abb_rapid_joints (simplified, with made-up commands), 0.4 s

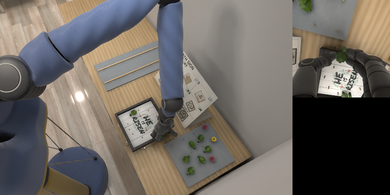R joints 122 59 116 122 34 -9 -24, 51 -726 73, -2 3 -100, -54 84 3, 26, tips 0 -25 176, 15 22 178, -15 25 178. Torso joints 851. Base. Camera -342 -615 1187, 50 -3 -87, -9 -100 -2
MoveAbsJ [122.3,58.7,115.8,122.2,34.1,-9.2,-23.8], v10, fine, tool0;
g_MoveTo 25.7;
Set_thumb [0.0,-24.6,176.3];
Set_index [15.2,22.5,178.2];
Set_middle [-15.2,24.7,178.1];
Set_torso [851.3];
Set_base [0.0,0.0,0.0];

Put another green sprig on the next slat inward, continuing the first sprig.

MoveAbsJ [124.8,55.9,124.9,132.0,25.5,-18.2,-5.4], v300, fine, tool0;
g_MoveTo 11.0;
Set_thumb [0.0,-20.2,174.8];
Set_index [15.2,17.8,177.0];
Set_middle [-15.2,20.4,176.7];
Set_torso [849.6];
Set_base [0.0,-0.1,0.0];
